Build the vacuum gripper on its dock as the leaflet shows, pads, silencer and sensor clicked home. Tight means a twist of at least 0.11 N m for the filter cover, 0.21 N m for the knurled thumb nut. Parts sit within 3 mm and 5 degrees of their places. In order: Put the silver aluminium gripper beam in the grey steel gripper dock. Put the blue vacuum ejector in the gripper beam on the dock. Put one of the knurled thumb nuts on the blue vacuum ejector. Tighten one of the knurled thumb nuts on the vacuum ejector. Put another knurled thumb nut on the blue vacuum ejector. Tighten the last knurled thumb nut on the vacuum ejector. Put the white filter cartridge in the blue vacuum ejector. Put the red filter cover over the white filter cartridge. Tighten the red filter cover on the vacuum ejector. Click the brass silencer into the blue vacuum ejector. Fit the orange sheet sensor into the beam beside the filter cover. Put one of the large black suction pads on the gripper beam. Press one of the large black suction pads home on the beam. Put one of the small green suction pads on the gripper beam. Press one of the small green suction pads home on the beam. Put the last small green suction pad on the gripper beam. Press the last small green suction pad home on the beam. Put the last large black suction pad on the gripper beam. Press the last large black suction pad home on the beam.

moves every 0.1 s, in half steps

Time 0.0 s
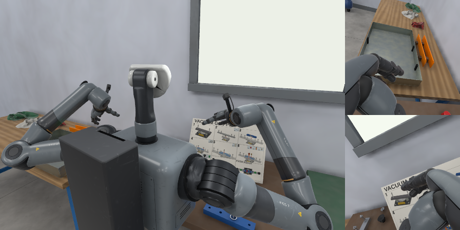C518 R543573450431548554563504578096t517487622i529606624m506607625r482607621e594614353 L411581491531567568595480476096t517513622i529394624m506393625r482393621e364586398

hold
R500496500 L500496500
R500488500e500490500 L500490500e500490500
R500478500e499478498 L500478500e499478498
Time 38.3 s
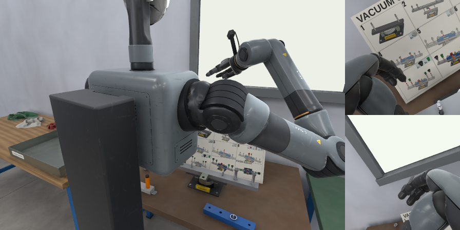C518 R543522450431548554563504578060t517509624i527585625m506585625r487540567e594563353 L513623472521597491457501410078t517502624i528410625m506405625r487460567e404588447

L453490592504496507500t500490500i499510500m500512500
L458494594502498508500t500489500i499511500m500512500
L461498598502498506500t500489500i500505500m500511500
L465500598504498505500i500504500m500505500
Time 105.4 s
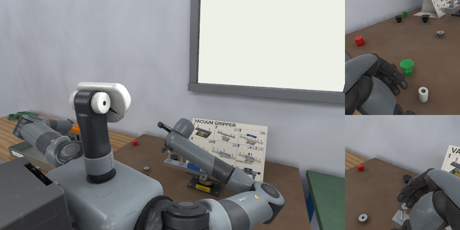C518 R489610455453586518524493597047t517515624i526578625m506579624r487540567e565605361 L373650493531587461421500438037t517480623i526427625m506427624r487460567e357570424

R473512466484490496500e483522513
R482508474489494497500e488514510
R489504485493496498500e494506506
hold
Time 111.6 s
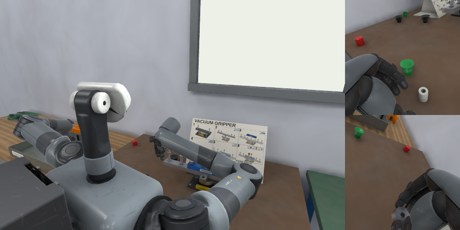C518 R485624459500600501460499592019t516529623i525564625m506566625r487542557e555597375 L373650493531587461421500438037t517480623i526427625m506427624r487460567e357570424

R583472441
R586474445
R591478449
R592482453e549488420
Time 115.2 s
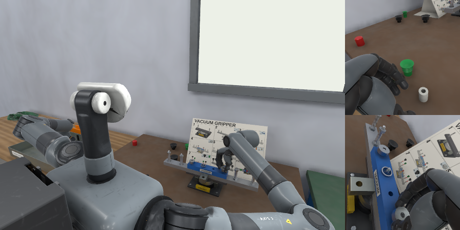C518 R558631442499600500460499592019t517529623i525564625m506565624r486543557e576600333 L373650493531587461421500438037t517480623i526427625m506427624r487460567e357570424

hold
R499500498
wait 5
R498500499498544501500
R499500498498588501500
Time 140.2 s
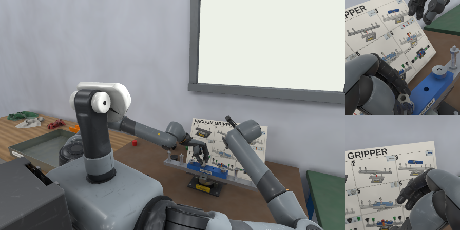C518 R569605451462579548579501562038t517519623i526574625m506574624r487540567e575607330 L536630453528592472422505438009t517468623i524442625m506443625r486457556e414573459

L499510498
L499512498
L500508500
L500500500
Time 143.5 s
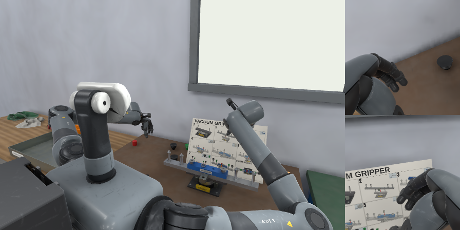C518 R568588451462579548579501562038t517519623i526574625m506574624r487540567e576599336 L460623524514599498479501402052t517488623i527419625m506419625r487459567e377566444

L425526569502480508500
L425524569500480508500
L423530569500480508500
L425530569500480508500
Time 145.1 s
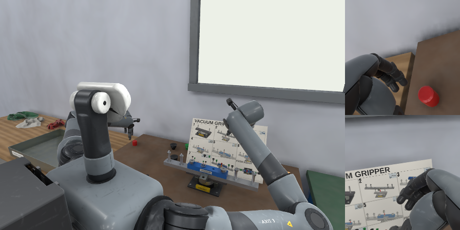C518 R568588451462579548579501562038t517519623i526574625m506574624r487540567e576599336 L422643560500600500515500401052t517488623i527419625m506419625r487459567e389575453

L493500492 B504500500
L492500488 B507500500
L491502484 B510500500
L486502481 B513500500
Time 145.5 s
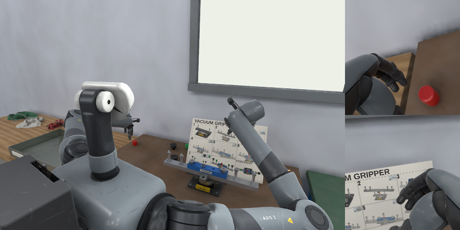C518 R570588454462579548579501562038t517519623i526574625m506574624r487540567e578599338 L422643559500600500515500401052t517488623i527419625m506419625r487459567e388574454

L485502479 B514500500
L482500476 B514500500
L482500476 B514500500
L483500478 B513500500
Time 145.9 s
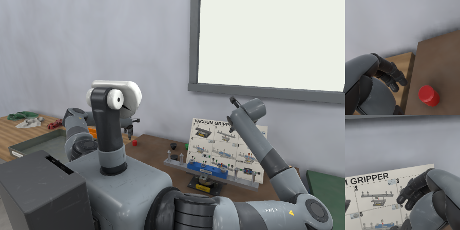C518 R574588459462579548578501562038t517519623i526574625m506574624r487540567e581599343 L422643560500600500515500401052t517488623i527419625m506419625r487459567e385572455

L488500481 B512500500
L489500485 B510500500
L492500488 B507500500
L496500493 B504500500
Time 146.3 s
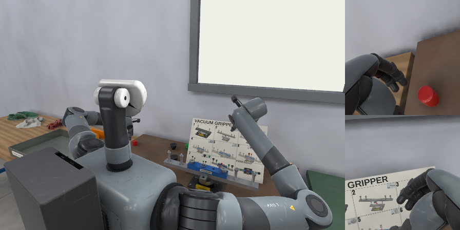C518 R576588462462579547578501562038t517519623i526574625m506574624r487540567e584599346 L422643560500600500515500401052t517488623i527419625m506419625r487459567e385571456

hold
L498498499
hold
hold
hold
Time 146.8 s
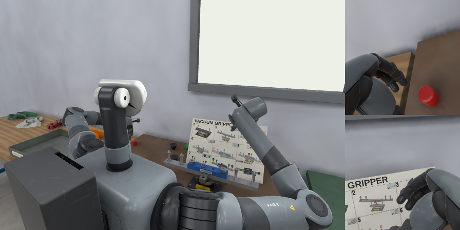C518 R576588462462579548578501562038t517519623i526574625m506574624r487540567e584599347 L422643560500600500515500401052t517488623i527419625m506419625r487459567e385571457

R501508502498492499500t500501500i500499500
R499516502497484497500t500507499i500496499m500497499r500500499
R497520505494474495500t500502500i500498500m500498500r500499500
R498524507493466492500t500506499i500497499m500497499r500500499
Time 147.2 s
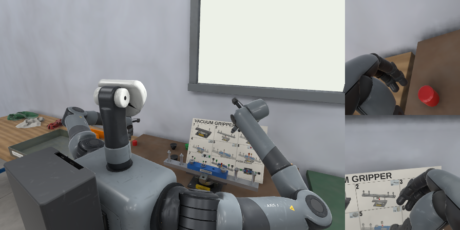C518 R576591462459581541571501571032t517523623i526571624m506572624r487540566e584600347 L422643560500600500515500401052t517488623i527419625m506419625r487459567e385571457

R496524507493464490500t500498501i500501501m500500501r500500501
R495526506493464492500i500501500
R495526506493464492500
R495524506495464489500t500499500
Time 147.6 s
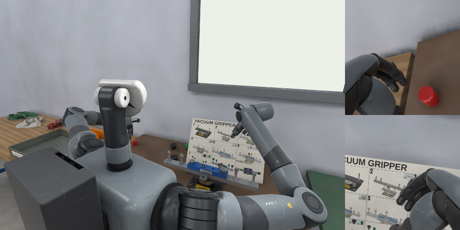C518 R575597463455586524549501587034t517522624i526572625m506572625r487540567e583600350 L422643560500600500515500401052t517488623i527419625m506419625r487459567e385571457

R496524507497464489500
R496526507497464489500
R495528506497464489500
R494526506497462489500
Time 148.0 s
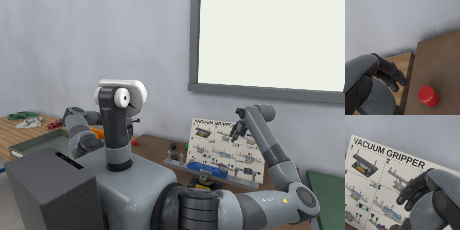C518 R574602464458590512527500596034t517522624i526572624m506572625r487540567e582600355 L422643560500600500515500401052t517488623i527419625m506419625r487459567e385571457

R495526506497464489500
R495526504499464490500
R493526504501464489500
R494526506501464489500
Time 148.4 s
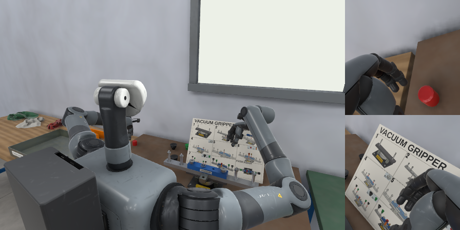C518 R573608465465594498496500600034t517521624i526572624m506572625r487540567e580600361 L422643560500600500515500401052t517488623i527419625m506419625r487459567e385571457

R494526506500464487500
R493526504502464487500
R493526504503464489500
R495524504503464491500
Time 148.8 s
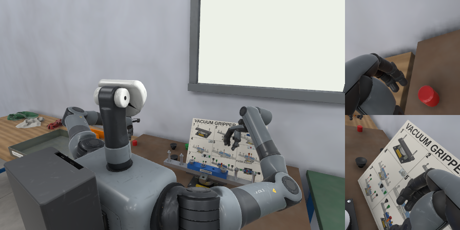C518 R572614466475596491469500595034t517521624i526572624m506572625r487540567e578599366 L422643560500600500515500401052t517488623i527419625m506419625r487459567e385571457

R493524504505464490500
R493526504505464490500
R493526504505462490500
R493526504507464489500
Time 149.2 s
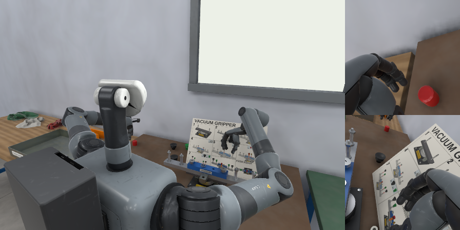C518 R571619467483598489447500585034t517521624i526572624m506572625r487540567e575599371 L422643560500600500515500401052t517488623i527419625m506419625r487459567e385571457

R493526504508464491500
R493526504508464491500
R492526502508464491500
R492526502508464493500
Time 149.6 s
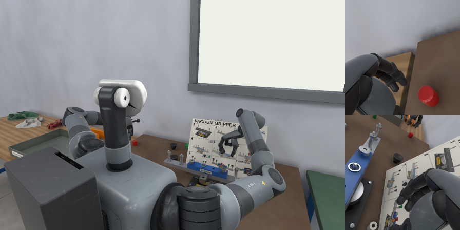C518 R570626468494600493423500564034t517521624i526572624m506572625r487540567e572600376 L422643560500600500515500401052t517488623i527419625m506419625r487459567e385571457

R493526504508464493500
R493526504510464493500
R494526502511464495500
R496526501510462497500
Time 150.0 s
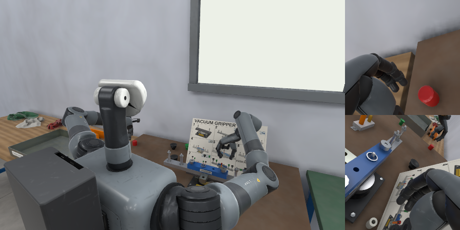C518 R569632469500600500409500541034t517521624i526572624m506572625r487540567e569600380 L422643560500600500515500401052t517488623i527419625m506419625r487459567e385571457

R496526501510464497500
R496526501511466497500
R498528499510470497500
R499530498506478498500
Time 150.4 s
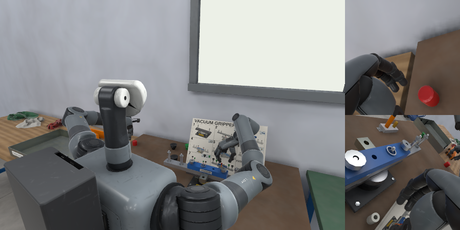C518 R568638469501600507401500516034t517521624i526572624m506572625r487540567e566600383 L422643560500600500515500401052t517488623i527419625m506419625r487459567e385571457

R501530498502488499500
R502526499
R500516500
hold
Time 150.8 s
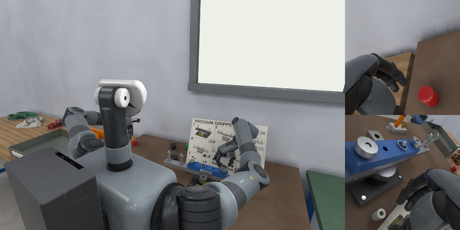C518 R568643469500600508401500511034t517521624i526572624m506572625r487540567e564602384 L422643560500600500515500401052t517488623i527419625m506419625r487459567e385571457

hold
hold
hold
R496514493e510506486
R492528486e515520474
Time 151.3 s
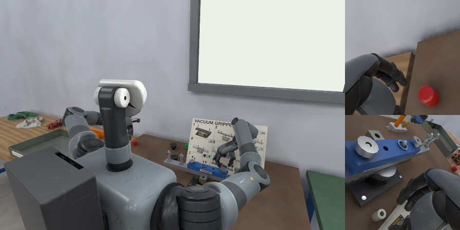C518 R568644469501600508401500511034t517521624i526572624m506572625r487540567e565602383 L422643560500600500515500401052t517488623i527419625m506419625r487459567e385571457

R490536482502502499500
R491538484
R495538489
R497536497
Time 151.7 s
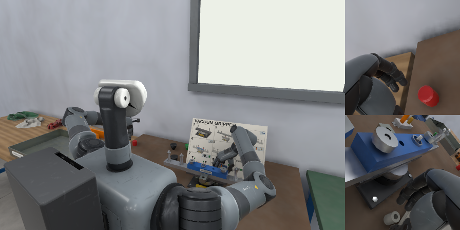C518 R566651466501600509401500512034t517521624i526572624m506572625r487540567e568609378 L422643560500600500515500401052t517488623i527419625m506419625r487459567e385571457

R498530501
R498522501
R500510500
hold
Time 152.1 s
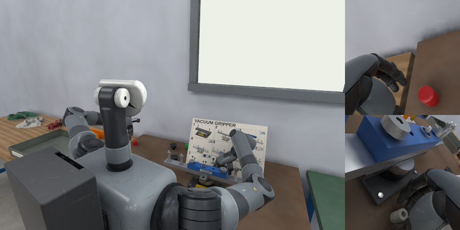C518 R566657466501600509401500512034t517521624i526572624m506572625r487540567e567610378 L422643560500600500515500401052t517488623i527419625m506419625r487459567e385571457

hold
Rt500503500i500498500m500497500
Rt500505500i500496500m500495500
Rt500505500m500495500
Rt500505500i500496500m500495500
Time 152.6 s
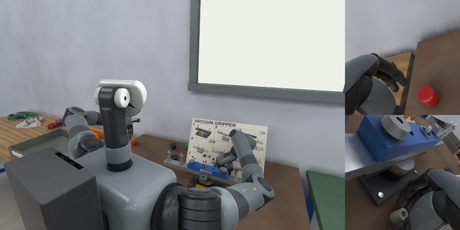C518 R566657466501600509401500512026t517525624i526569624m506568625r487540567e567610378 L422643560500600500515500401052t517488623i527419625m506419625r487459567e385571457

Rt500504500i500496500m500495500
Rt500504500i500496500m500495500
Rt500504500i500496500m500494500
Rt500504500i500496500m500494500
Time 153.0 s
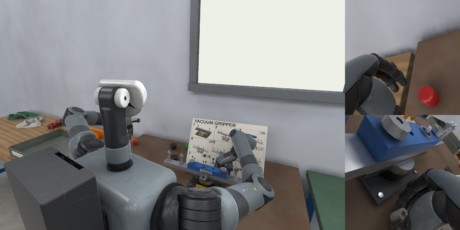C518 R566657466501600509401500512016t517530624i525565624m506562625r487540567e567610378 L422643560500600500515500401052t517488623i527419625m506419625r487459567e385571457

Rt500504500i500496500m500494500
Rt500505500i500496500m500494500
Rt500500499i500495500m500500499
Rt501512496i500495498m500494496r500500498
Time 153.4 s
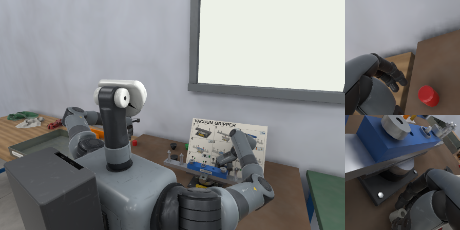C518 R566657466501600509401500512011t517532624i525562625m506558626r487540567e567610378 L422643560500600500515500401052t517488623i527419625m506419625r487459567e385571457

Rt503525490i499490496m500488493r500500497
Rt503530488i499488495m500486493
Rt502523491i499490496m500489495r500500497
Rt502521492r500500497
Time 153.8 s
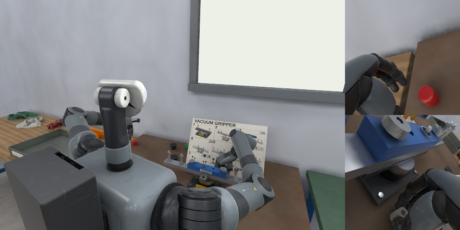C518 R566657466501600509401500512008t517535623i525561624m506557624r487540564e567610378 L422643560500600500515500401052t517488623i527419625m506419625r487459567e385571457

Rr500500497
Rr500500497
hold
R500496500r500500497
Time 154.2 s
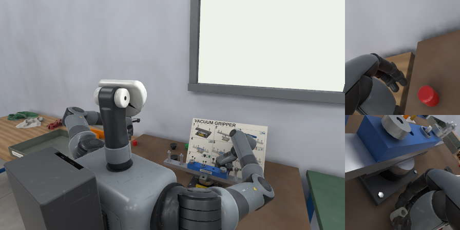C518 R566657466501600509401500512008t517535623i525561624m506557624r487540560e567610378 L422643560500600500515500401052t517488623i527419625m506419625r487459567e385571457

R500484500500502500500
R500466500500504500500
R495440497500512500500r500501498
R488420495498520501500
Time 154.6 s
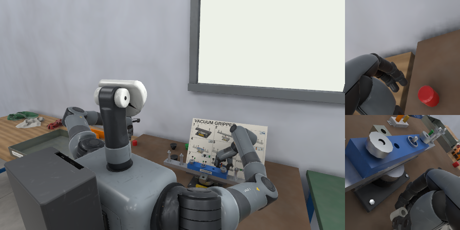C518 R565647466502600509402500518008t517535623i525561624m506557624r487541557e569609376 L422643560500600500515500401052t517488623i527419625m506419625r487459567e385571457

R478408490499526502500
R464404486499528502500t502522491i499488496m500488494r500502499
R450406480497530503500e526486463
R436416474497530505500t502525489i499487495m500487493
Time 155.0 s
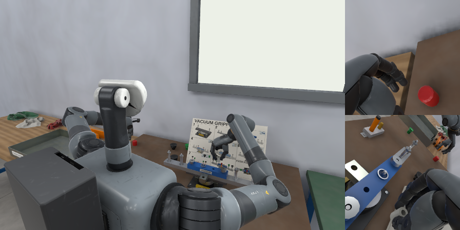C518 R556627462502600507408499539008t517535623i525561624m506557624r486543556e574606370 L422643560500600500515500401052t517488623i527419625m506419625r487459567e385571457

R424434469499530504500t503528487i499485494m500485492
R419454466499528504500t503529487i499484494m500484492
R426484470499524504500
R443514478499520502500
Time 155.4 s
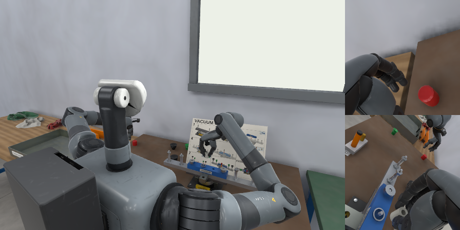C518 R540620455501600506417497556007t517535623i525561624m506557624r486543556e577608363 L422643560500600500515500401052t517488623i527419625m506419625r487459567e385571457

R469526488499512502500
R491522497
R500514500t502526489i499486495m500486493
Rt501520492i499489496m500489495
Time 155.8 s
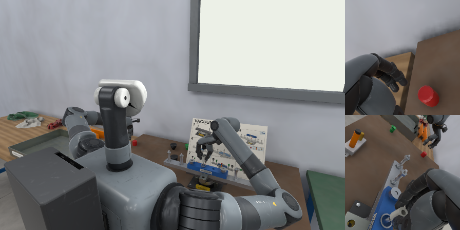C518 R537624454501600506419497559007t517535623i525561624m506557624r486543556e577611360 L422643560500600500515500401052t517488623i527419625m506419625r487459567e385571457

hold
hold
R501502498501500502500
R501506496503500503500
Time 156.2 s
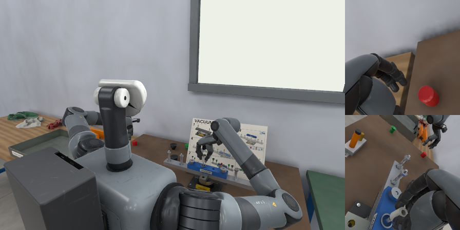C518 R537624454500600506420496559008t517535623i525561624m506557625r486543556e577611360 L422643560500600500515500401052t517488623i527419625m506419625r487459567e385571457

R499510496
R499510498
R500510500
R500510500
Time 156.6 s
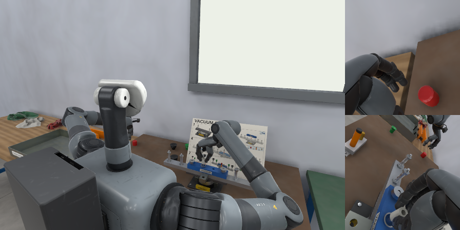C518 R537626454499600507419495559008t517535623i525561624m506557625r486543556e577613359 L422643560500600500515500401052t517488623i527419625m506419625r487459567e385571457

R500510500
R500510500
R500510500
R500510500
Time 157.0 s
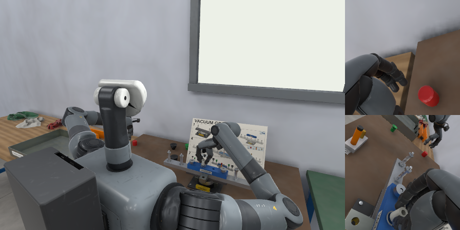C518 R537628454499600507419495559008t517535623i525561624m506557625r486543556e577614358 L422643560500600500515500401052t517488623i527419625m506419625r487459567e385571457

R499510498
R499508498
R502508499
R502510499
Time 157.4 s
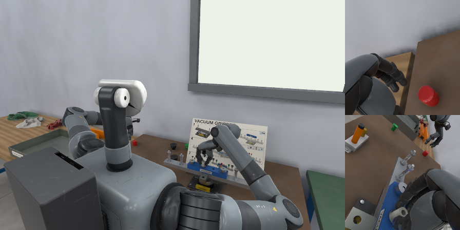C518 R537631454499600507419495559008t517535623i525561624m506557625r486543556e577614358 L422643560500600500515500401052t517488623i527419625m506419625r487459567e385571457

R500508500
R500500500
Rt501523491i499487495m500487493
hold
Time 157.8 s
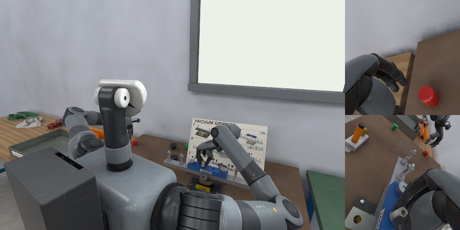C518 R537631454499600507419495559007t517535623i525561624m506557624r486543556e577615358 L422643560500600500515500401052t517488623i527419625m506419625r487459567e385571457

hold
hold
hold
Rt502522491m500488494 L502502501500502500500
Rt501511496i500494498m500494497 L511510507500512500500
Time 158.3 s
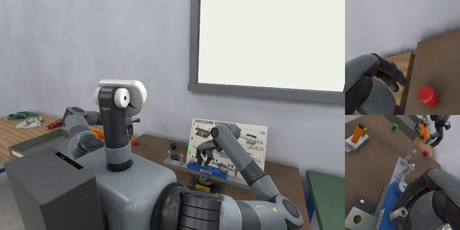C518 R537631454499600507419495559007t517535623i525561624m506557624r486543556e577615358 L422643560500600500514500401052t517488623i527419625m506419625r487459567e385571457

Rt500499500i500501500m500499500 L519520513500522500500
Rm500501500 L526526517500530500500
Rt500499500i500502500m500502500 L526530517500532500500
Rt500499500i500502500m500502500 L519536513500522500500
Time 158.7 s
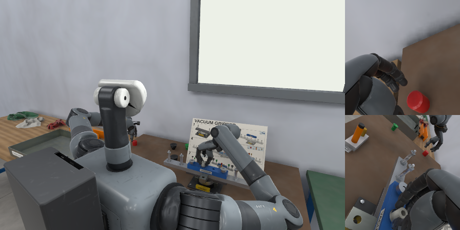C518 R537631454499600507419495559012t517532623i525563624m506558625r486543556e577615358 L427649563500600500494500400052t517488623i527419625m506419625r487459567e388574460

Rt500497500i500503500m500503500 L511536507500510500500
Rt500490500i501510500m500513500r500498504 L505530503
R499496498t500491500r500499505 L502522499502502499500t500497500i500503500m500503500
R499474498501502502500t500494500i500505500m500508500r500499505 L498512499t500491500i499508500m500509500
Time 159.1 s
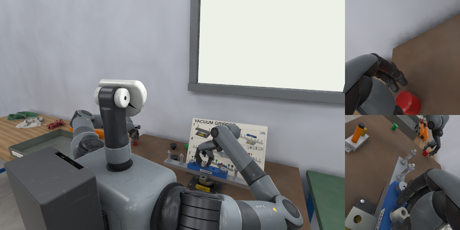C518 R537631454499600507419495559024t517527623i526569624m506566625r487542558e577615358 L428655564500600499489499401052t517488623i527419625m506419625r487459567e390577461

R501452498497504503500i500500501r500499506 Lt500488500i499512500m500512500
R508438491488512508500r500499505 L500498500t500489500i499513500m500512500
R515430487479518515500i500499500r500499504 Lt500490500i499511500m500511500
R525432478475522520500r500500502 Lt500494500m500506500
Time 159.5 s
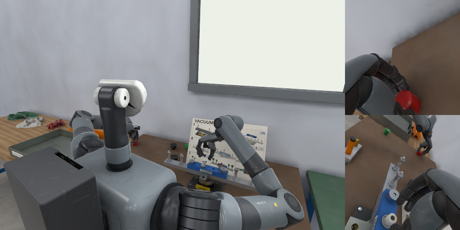C518 R538618452493600499425495566031t517523623i526571625m506571625r487541565e578609360 L428656564500600500489500401029t517477624i525432625m506432625r487459567e390577461

R532440469475522522500t500498501i500502500m500502500 Lt501490498i500506498m500505498r500500499
R538448461475522522500i500502500r500500501 Lt503477493i499511496m500509495r500500497
R542454458477522522500 Lt504466487i499516494m500514493
R545462455478522523500 Lt504468488r500500497
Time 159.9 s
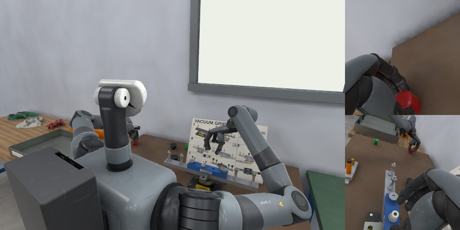C518 R546606444475596484438497578035t517521624i526572625m506573625r487540567e581604356 L428656564500600500489500401026t517475623i525433625m506433624r487459565e390577461

R547470450478522525500 Lt504467487i498519494m500517493r500500497
R551476447480522525500 Lr500500497
R550486445482520524500 Lr500500497
R541502450484518524500
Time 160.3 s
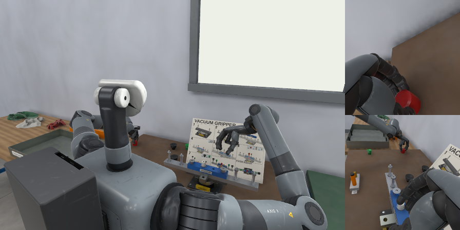C518 R554601434458588477451499587035t517521624i526573625m506573625r487540567e583605346 L428656564500600500489500401025t517475623i525433625m506433624r487459561e390577461

R530516460487516521500 Lr500500497
R514520477491510513500
R501520491495506506500
R498514499499502502500 Lr500499498
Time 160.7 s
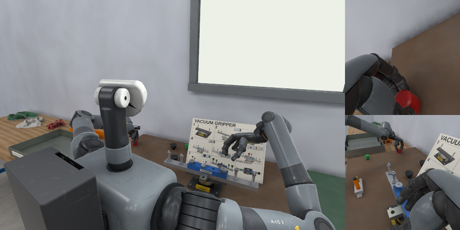C518 R559604426444579476460500592035t517521624i526573625m506573625r487540567e583608338 L428656564500600500489500401025t517475623i525433625m506433624r487459558e390577461

hold
hold
Lr500499499
hold
hold
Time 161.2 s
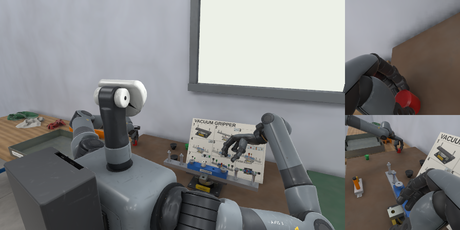C518 R559605426444579476460500592035t517521624i526573625m506573625r487540567e583608338 L428656564500600500489500401025t517475623i525433625m506433624r486458556e390577461

L501484498
L508468491500502500500
L525458473500506500500
L546458452500510500500
